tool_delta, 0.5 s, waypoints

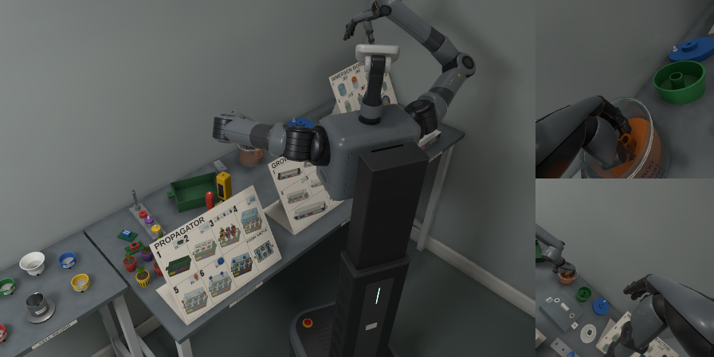R 349 796 1804, 0 100 1, -74 0 67, 96, tips 17 -13 122, 29 106 123, 6 107 125, -18 107 121. L -92 1304 1788, 6 100 4, 31 2 -95, 21, tips 16 -27 123, 25 -65 125, 6 -64 124, -13 -42 59. Base. Camera 1366, -1 64 77, 100 1 0

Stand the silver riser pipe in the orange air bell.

R500500500 L496502442501500494501t501499500i500499500m500499500r500501506 B500500500
